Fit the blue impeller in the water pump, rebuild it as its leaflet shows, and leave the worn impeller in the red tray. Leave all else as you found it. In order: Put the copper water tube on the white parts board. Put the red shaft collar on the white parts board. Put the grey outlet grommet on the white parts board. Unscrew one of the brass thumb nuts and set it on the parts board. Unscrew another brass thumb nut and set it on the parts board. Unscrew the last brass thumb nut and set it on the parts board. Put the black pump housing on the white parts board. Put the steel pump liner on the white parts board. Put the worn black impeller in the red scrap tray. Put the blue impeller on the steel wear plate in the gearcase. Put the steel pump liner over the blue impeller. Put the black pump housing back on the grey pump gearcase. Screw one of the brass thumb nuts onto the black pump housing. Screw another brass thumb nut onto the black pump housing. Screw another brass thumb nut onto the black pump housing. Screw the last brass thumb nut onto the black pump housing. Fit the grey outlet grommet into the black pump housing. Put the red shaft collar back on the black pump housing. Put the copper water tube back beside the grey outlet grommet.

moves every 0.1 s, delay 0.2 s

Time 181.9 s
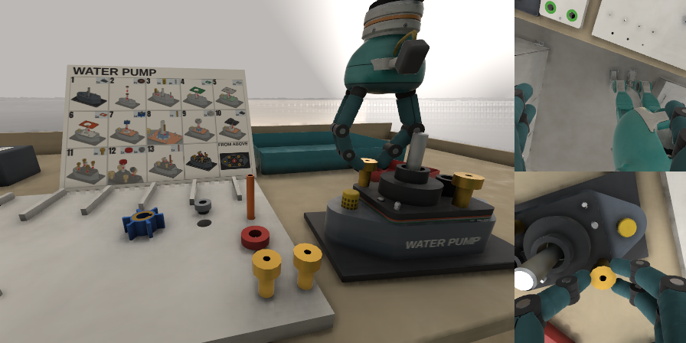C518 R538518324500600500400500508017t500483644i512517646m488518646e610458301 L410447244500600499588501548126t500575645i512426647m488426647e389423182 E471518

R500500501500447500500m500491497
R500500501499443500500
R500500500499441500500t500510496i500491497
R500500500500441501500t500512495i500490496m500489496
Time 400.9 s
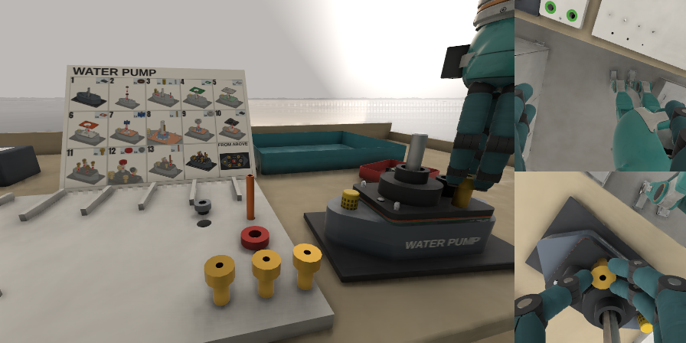C518 R560518309500600500419500442015t500484645i512515646m488516646e624440276 L410448244500600499588501548126t500575645i512426647m488426647e389423181 E471518

R500499500500533500500
R500499500500512500500
hold
hold
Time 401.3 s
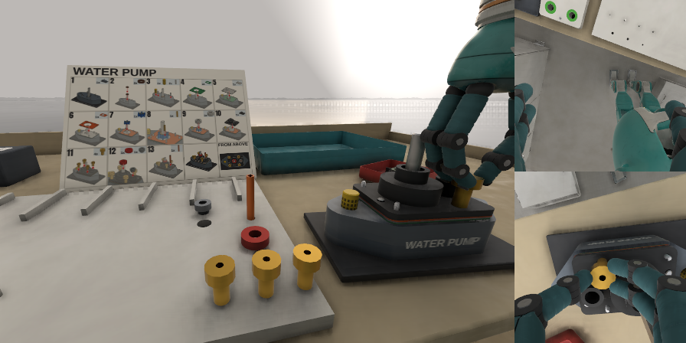C518 R560518309500600500400500499015t500484645i512515646m488516646e624440276 L410448244500600499588501548126t500575645i512426647m488426647e389423181 E471518

Rt500510496i500492497m500492497
R500499501500496500500t500504499i500497499m500497499
R500499501500483500500t500499500i500501500m500501500
R500500501500469500500t500498500i500502500m500502500
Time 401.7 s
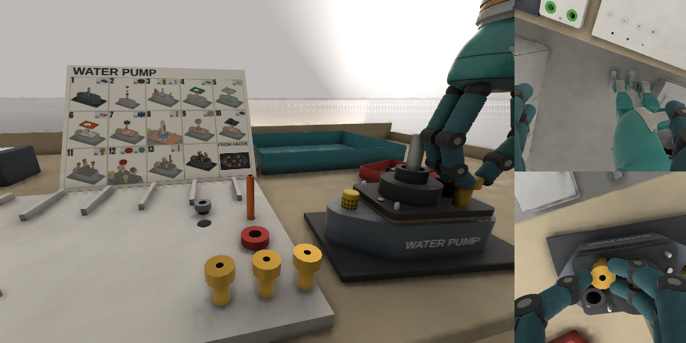C518 R560518309500600500400500500015t500484645i512515646m488516646e624439276 L410448244500600499588501548126t500575645i512426647m488426647e389423181 E471518

R500500501499456501500t500498500i500502500m500503500
R500500500499446501500
R499500500500443500500m500501500
R499500501500441500500
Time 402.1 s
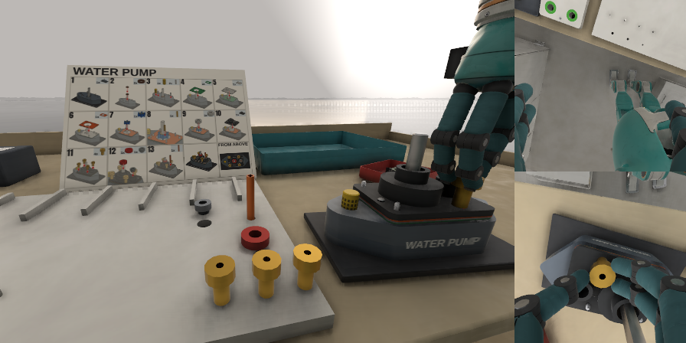C518 R560518309499600500420499440021t500481645i512519646m488519646e624440276 L410448244500600499588501548126t500575645i512426647m488426647e389423181 E471518

R499500501500441500500t500499500i500501500
R499500500500441501500
R499500500499442501500
R499500500500446500500
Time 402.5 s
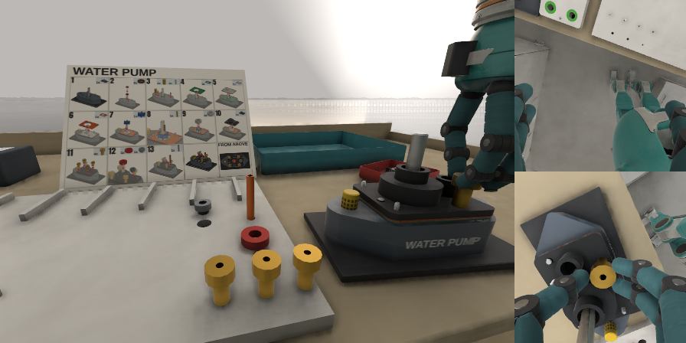C518 R559518309500600500486500401022t500480645i512520646m488519646e624441277 L410448244500600499588501548126t500575645i512426647m488426647e389423181 E471518

R500500500500466500500
R500500500500488500500
hold
Rt500499500m500501500
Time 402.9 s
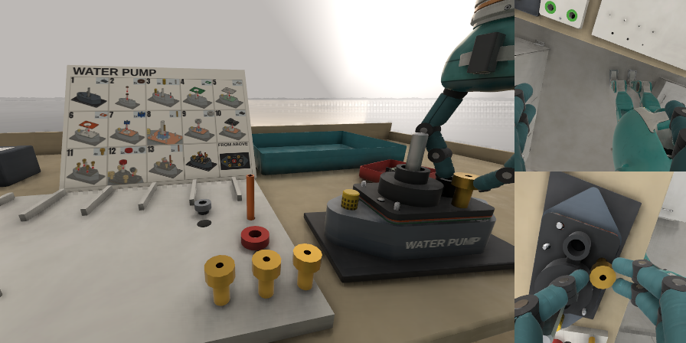C518 R559518309500600500548500412023t500480645i512520646m488519646e624441277 L410448244500600499588501548126t500575645i512426647m488426647e389423181 E471518

hold
hold
R500501500
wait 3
R500500499500501500500t500505500i500495500m500496500
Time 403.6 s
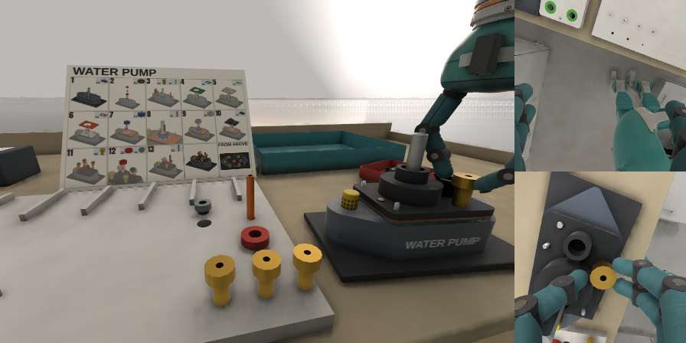C518 R559518309500600500547500412024t500479645i512520646m488520646e624441277 L410448244500600499588501548126t500575645i512426647m488426647e389423181 E471518

R500500499500502500500
R500500500500503500500m500496500
R500500500500505500500t500503499i500498499m500499500
R500500500500516500500t500509496i500493497m500494498
R500500500500529500500t500515493i500488495m500490496
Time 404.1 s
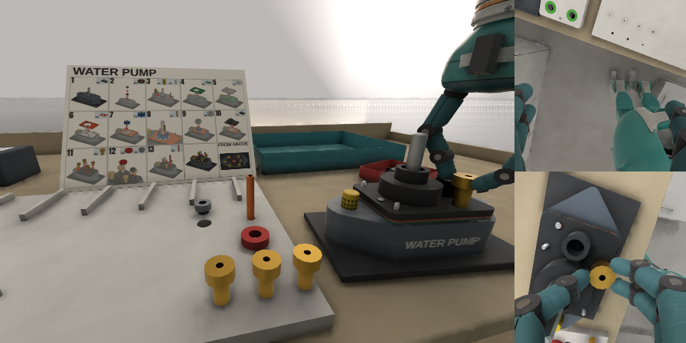C518 R559518309500600500545500411019t500482646i512518647m488518646e624441277 L410448244500600499588501548126t500575645i512426647m488426647e389423181 E471518

R501500500500543499500t500514494i500490496
R501500500500553499500t500510496i500492497m500493497
R501499500501557500500
R501499499501558500500e501501498
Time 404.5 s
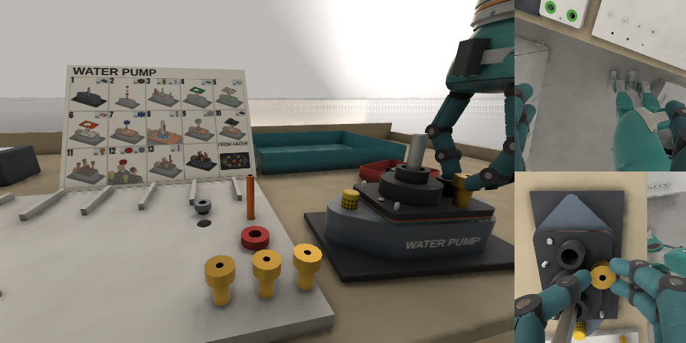C518 R559518309500600500504500400017t500483645i512517646m488517646e624441277 L410448244500600499588501548126t500575645i512426647m488426647e389423181 E471518

R501500499500558499500
R500500500500558500500t500510496i500495498m500492497
R500499499500559500500t500512495i500493498m500490497
R499499500501555499500t500513494i500492497m500489496
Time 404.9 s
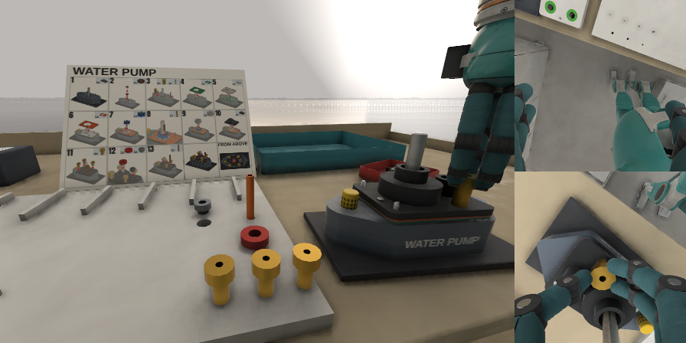C518 R560518309500600500426500432015t500484645i512515645m488517646e625441277 L410447244500600499588501548126t500575645i512426647m488426647e389423182 E471518

R499500501500535499500t500514494m500488496
Rt500515494i500494498m500485495
Ri500496499
hold
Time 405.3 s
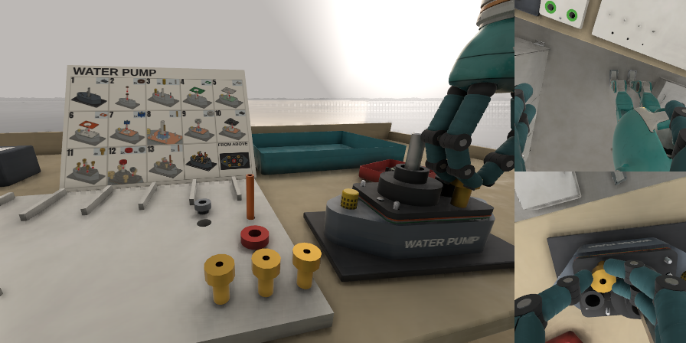C518 R560518308500600499400500500013t500484644i512511644m488518646e624441276 L410447244500600499588501548126t500575645i512426647m488426647e389423182 E471518

R500500501500500500500
hold
Rt500515494m500483494
hold
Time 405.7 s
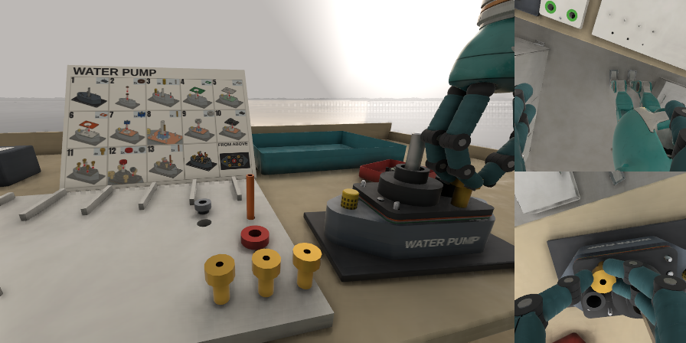C518 R560518308500600499400500501013t500485644i512511645m488518646e625440276 L410447244500600499588501548126t500575645i512426647m488426647e389423182 E471518

R500500500
hold
hold
hold
Rt500514494m500484494
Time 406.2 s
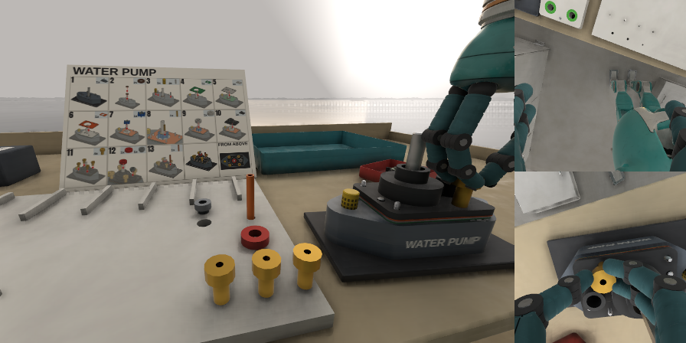C518 R560518307500600499400500501013t500485644i512511645m488519646e625440276 L410447244500600499588501548126t500575645i512426647m488426647e389423182 E471518

R500500502t500507498i500498500m500492498
R499500504501496500500t500499500i500501500m500500501
R499499504501483501500t500498500i500502500m500501500
R499500504500469501500t500498500i500503500m500503500
R499500504500456500500
R499500503500446501500t500500499
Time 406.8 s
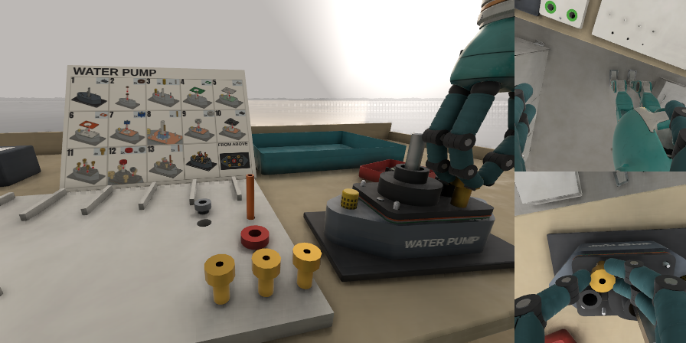C518 R560518308500600500401500483018t500482645i512513645m488520647e625440276 L410447244500600499588501548126t500575645i512426647m488426647e389423182 E471518

R499500502500441501500i500500499m500498499
R500500501500442500500m500498500
R500500501500442500500m500498500
R499500501500441501500i500497499
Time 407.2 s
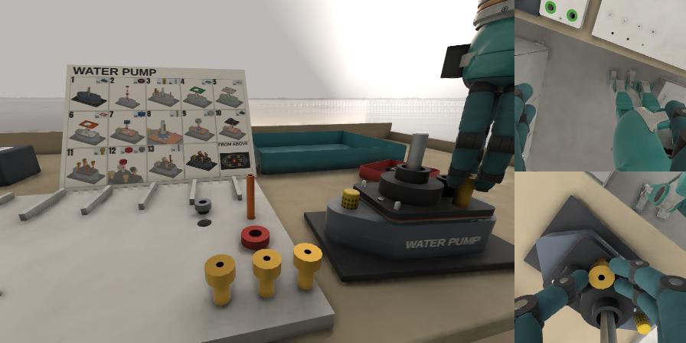C518 R560518309500600500454500411021t500480645i512517646m488520646e625441277 L410447244500600499588501548126t500575645i512426647m488426647e389423182 E471518

R498500500500441501500i500497499
R499500500500445500500i500496499
R499500500500466500500
R499500500500489500500i500495499
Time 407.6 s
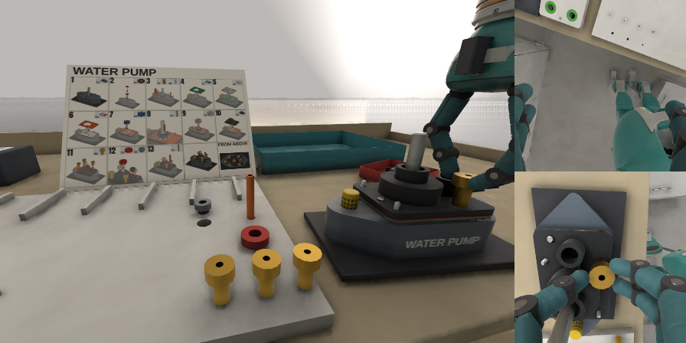C518 R559518309500600500529500404021t500481644i512517645m488520646e625441277 L410447244500600499588501548126t500575645i512426647m488426647e389423182 E471518

hold
Ri500495498
Rt500502501i500501500m500497500
R500500501499501500500i500502501m500496500
R500500501499502500500t500498501m500501500
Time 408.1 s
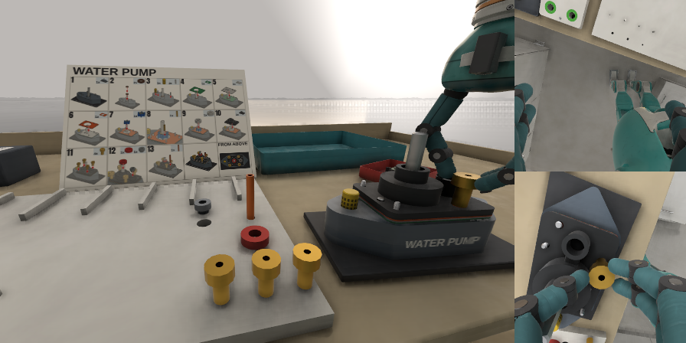C518 R559518309500600500547500412020t500481645i512516645m488519646e624442277 L410447244500600499588501548126t500575645i512426647m488426647e389423182 E471518

R500500500500503500500t500504498i500495499m500497499
R500500500500505500500t500507497i500493498m500494498
R500500500500516500500t500509496i500492497m500492497
R500500500500529500500t500509497
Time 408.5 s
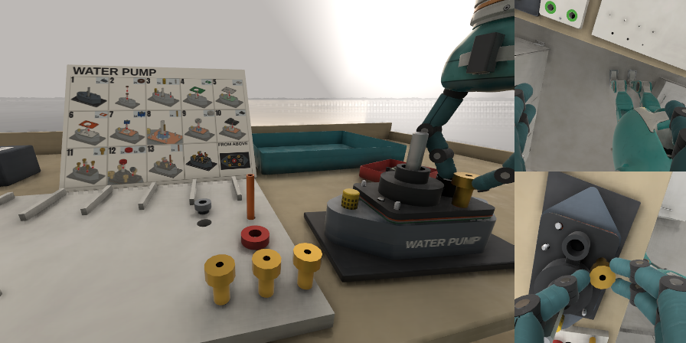C518 R559518309500600500543500410017t500483644i512516646m488517646e625442277 L410447244500600499588501548126t500575645i512426647m488426647e389423182 E471518

R501500500501543500500t500509497i500492498m500493498
R500499500501553499500t500511496i500491497m500491497
R499499499500557500500t500513495m500488496
R498500500500556500500t500514494i500493497m500485494
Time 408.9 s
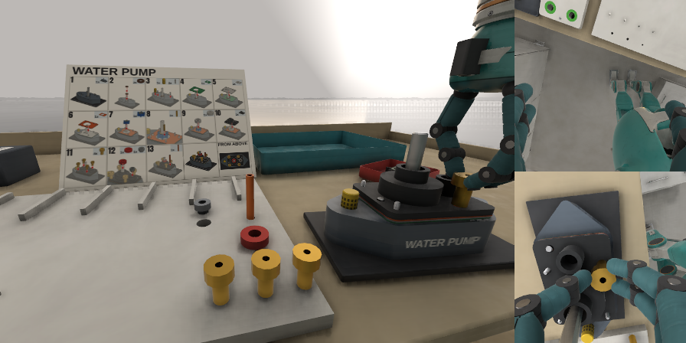C518 R560518309500600500484500401015t500484644i512513645m488518646e624441276 L410447244500600499588501548126t500575645i512426647m488426647e389423181 E471518

R498500500500543500500m500486495
R498499501501528500500i500494498
R497499502501521500500t500515494i500497499m500485495
R497499503500520500500i500498500m500483494
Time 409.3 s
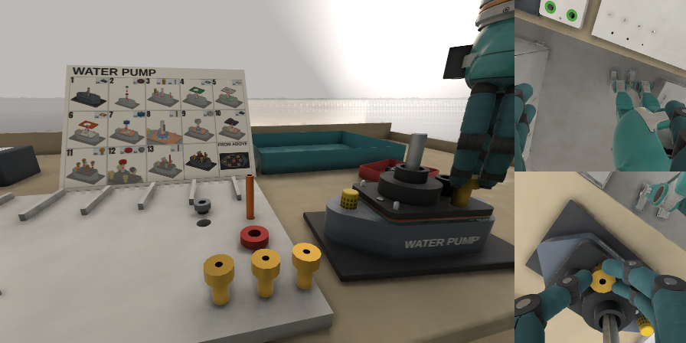C518 R560518308500600499430500428013t500484644i512509644m488518646e624440276 L410447244500600499588501548126t500575645i512426647m488426647e389423182 E471518

R497499503500520500500
R499500501500494500500
hold
hold
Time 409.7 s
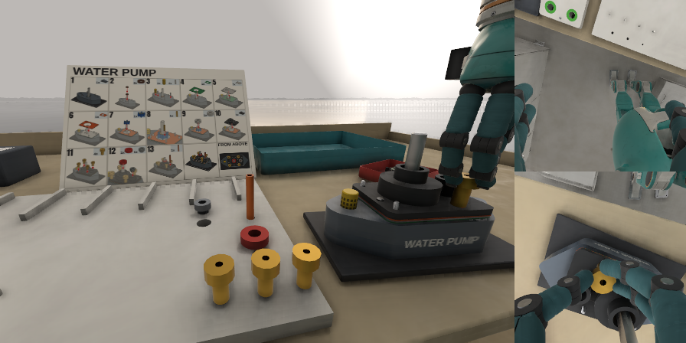C518 R560518308500600499419500442011t500485644i512508644m488519646e624440276 L410447244500600499588501548126t500575645i512426647m488426647e389423182 E471518

hold
hold
R500500500500500500500
hold
Ri500499500m500481493
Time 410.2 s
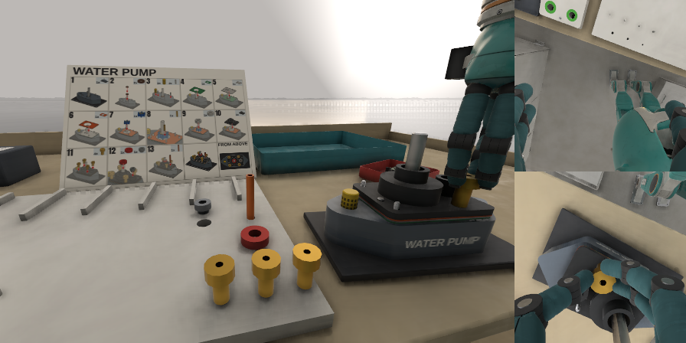C518 R561518308501600499421500439011t500485644i512508644m488519646e624440276 L410447244500600499588501548126t500575645i512426647m488426647e389423182 E471518

hold
Rt500510497i500499500m500487496
Rt500503499i500500499m500496499
Rt500499500i500501500m500501500
Rt500498500i500502500m500502500
Rt500497500i500504500m500503500
Rt500496500i500506501m500504500
Rt500495500i500513501
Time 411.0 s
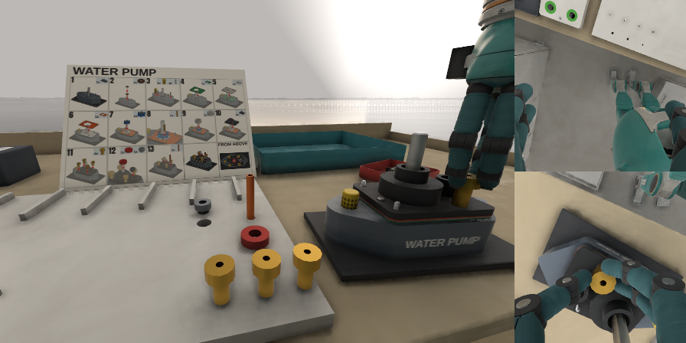C518 R561518308501600499421500439015t500483645i512509644m488521647e624439275 L410447244500600499588501548126t500575645i512426647m488426647e389423182 E471518

Ri500514502m500501500
Rt500497501i500510502m500499500
Ri500503501
hold
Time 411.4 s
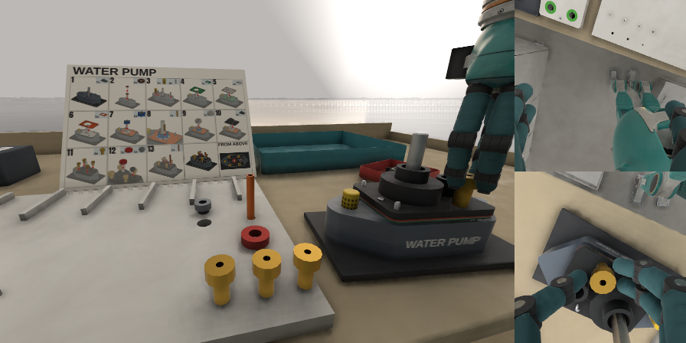C518 R561518308501600499421500439028t500478645i512522646m488524647e624439275 L410447244500600499588501548126t500575645i512426647m488426647e389423182 E471518

Rt500499500
Ri500499500
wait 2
R498489500
R493479499501501500500
R475482494501509500500
R458491488500519500500
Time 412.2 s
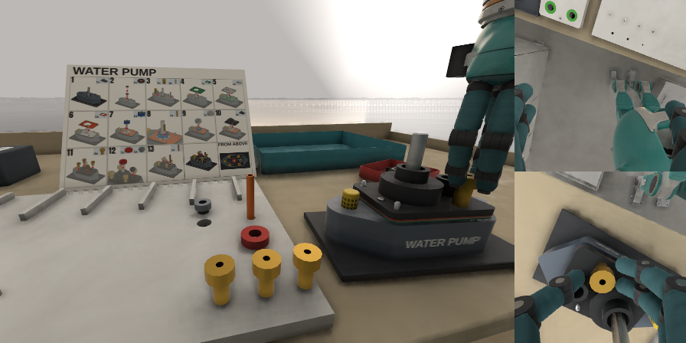C518 R560515308500600499421500439030t500476645i512523647m488523647e624439275 L410447244500600499588501548126t500575645i512426647m488426647e389423182 E471518

R454498488500529500500
R456501489501535500500e466544550
R458503487501539500500e460525541
R458504486500542500500e456518536
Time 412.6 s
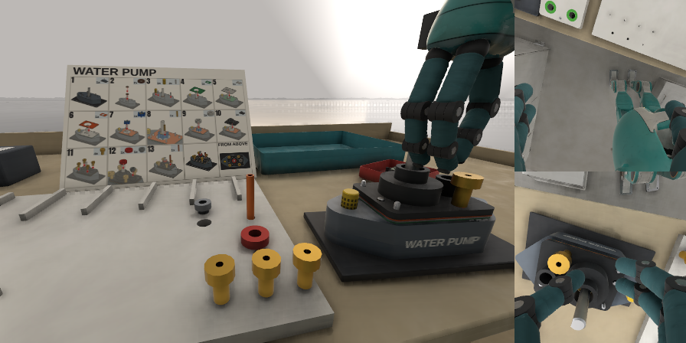C518 R543511303500600499405500468030t500476645i512523647m488523647e615461297 L410447244500600499588501548126t500575645i512426647m488426647e389423182 E471518

R459505487500542500500
R460506488500542500500
R461507488500542500500
R460507488501543501500
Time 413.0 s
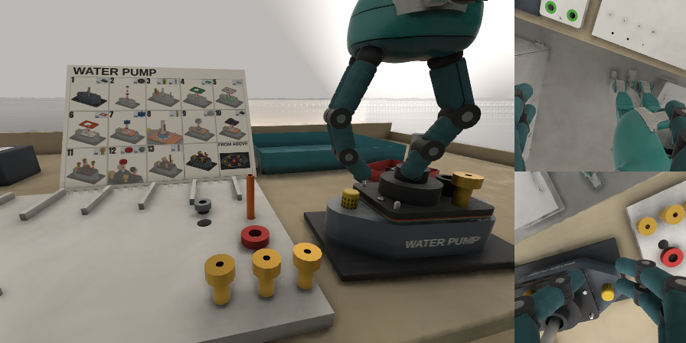C518 R524513297500600500404500529030t500476645i512523647m488523647e594468312 L410447244500600499588501548126t500575645i512426647m488426647e389423182 E471518

R459508488501543501500
R459510488500542500500
R460512488500538500500
R462513488501532501500
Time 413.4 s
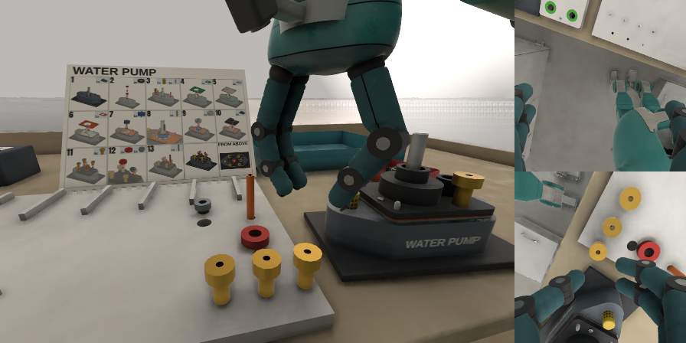C518 R506516292500600500441500581030t500476645i512523647m488523647e572473318 L410447244500600499588501548126t500575645i512426647m488426647e389423182 E471518

R471513491501521501500
R482512494500509501500
R492507497
R498503499
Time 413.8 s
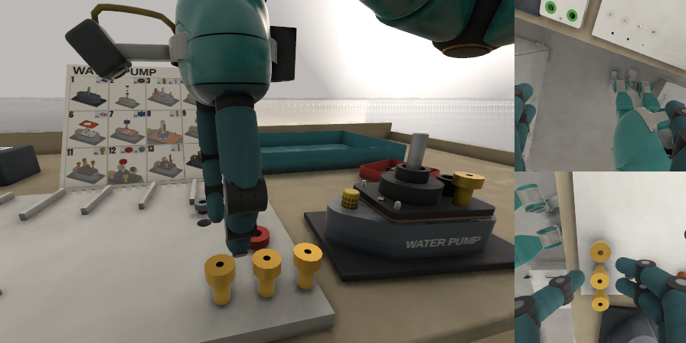C518 R493521287501600501477499597030t500476645i512523647m488523647e559476319 L410447244500600499588501548126t500575645i512426647m488426647e389423182 E471518

R500501500500500500500
hold
hold
R501504500
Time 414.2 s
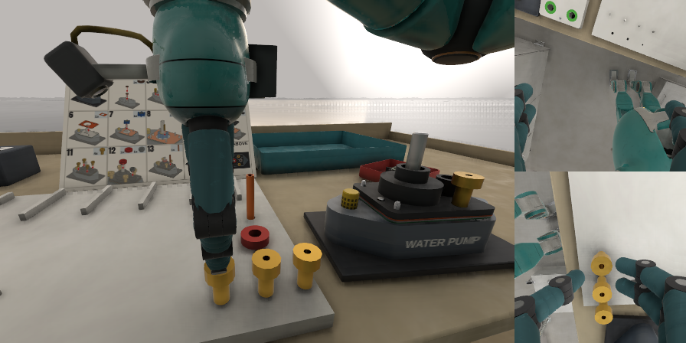C518 R490523287500600501479499598030t500476645i512523647m488523647e557478319 L410447244500600499588501548126t500575645i512426647m488426647e389423182 E471518

R501509499
R501511499
R500512499
R500511499
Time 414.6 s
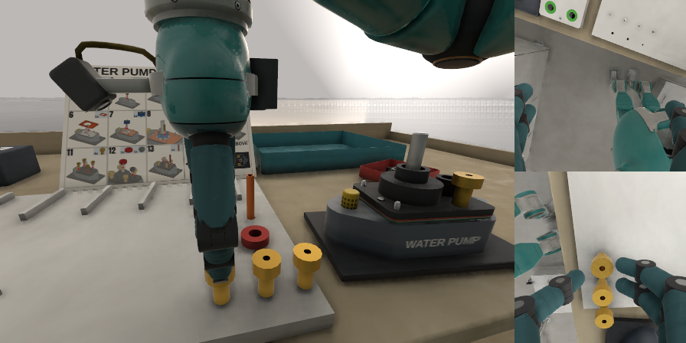C518 R491526287500600501478499598030t500476645i512523647m488523647e557479319 L410447244500600499588501548126t500575645i512426647m488426647e389423182 E471518

R500509500
R500506500
hold
hold
